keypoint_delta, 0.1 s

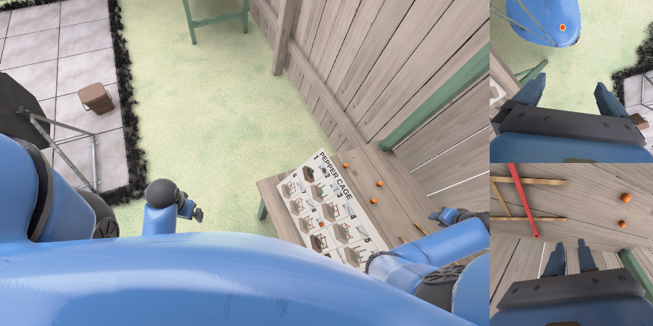R 700 787 160, 24 93 27, -74 0 67, 27. L -198 719 162, 0 100 0, -98 0 19, 94. Base. Camera 1634, 0 90 44, 100 0 0

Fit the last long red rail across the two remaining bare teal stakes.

R517520460504499493511499500 L500500500 B500500500
